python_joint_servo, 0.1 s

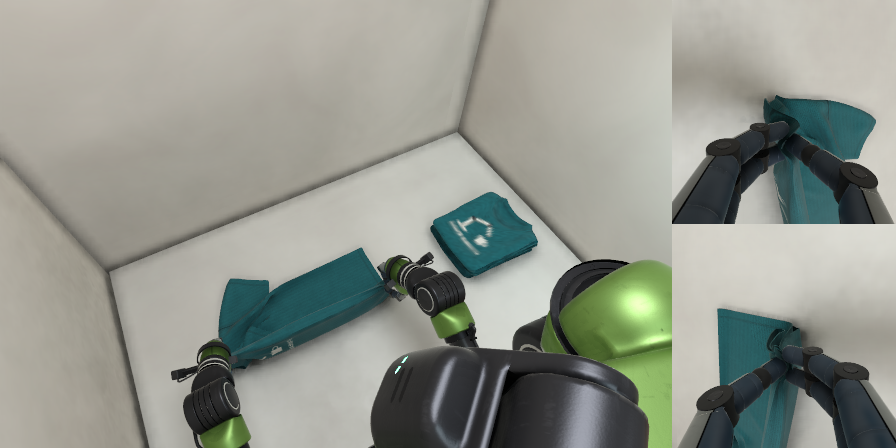R joints 3 -20 130 15 -52 159, 467 -217 111, 35 0 -94, -91 -24 -34, 0, tips 0 -6 145, 12 7 146, -12 8 146. L joints 2 -20 130 14 -52 159, 465 215 111, 35 0 -94, 91 -24 34, 0, tips 0 10 145, 12 -4 146, -12 -3 146. Torso joints 636. Base. Camera 41 99 1107, 53 -23 -82, -44 -90 -4
right.servo_j([0.054, -0.341, 2.270, 0.256, -0.905, 2.772])
right.gripper.move(0.000)
right.move_thumb(0.000, -0.006, 0.145)
right.move_index(0.012, 0.007, 0.146)
right.move_middle(-0.012, 0.008, 0.146)
left.servo_j([0.044, -0.348, 2.275, 0.248, -0.903, 2.771])
left.gripper.move(0.000)
left.move_thumb(0.000, 0.010, 0.145)
left.move_index(0.012, -0.004, 0.146)
left.move_middle(-0.012, -0.003, 0.146)
torso.move(0.636)
base.move(0.000, 0.000, 0.000)

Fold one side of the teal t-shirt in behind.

right.servo_j([0.061, -0.447, 2.250, 0.307, -0.744, 2.699])
right.move_thumb(0.000, 0.025, 0.123)
right.move_index(0.012, -0.017, 0.132)
right.move_middle(-0.012, -0.019, 0.132)
left.servo_j([0.051, -0.455, 2.254, 0.303, -0.740, 2.700])
left.move_thumb(0.000, -0.021, 0.125)
left.move_index(0.012, 0.022, 0.131)
left.move_middle(-0.012, 0.020, 0.132)
